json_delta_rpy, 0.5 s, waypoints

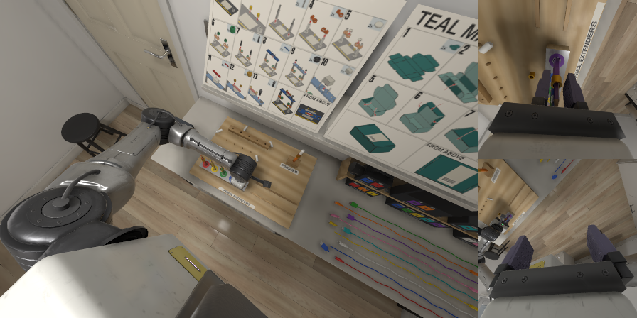R 299 -330 596, 0 0 -100, -39 -92 0, 94. L 345 121 126, 0 0 -100, -100 -7 0, 25. Base. Head 37 69. Camera 204 33 813, 29 22 -93, 60 -80 0

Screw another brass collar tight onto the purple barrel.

{"right": {"position": {"x": 0.3, "y": 0.1, "z": 1.2}, "rotation": {"roll": 0.0, "pitch": -0.1, "yaw": 0.4}}, "left": {"position": {"x": 0.7, "y": 0.3, "z": 0.3}, "rotation": {"roll": 0.0, "pitch": 0.0, "yaw": -4.7}, "grip": 0.00}, "base": {"forward": -0.1, "left": 0.1, "turn_left": 0.0}}
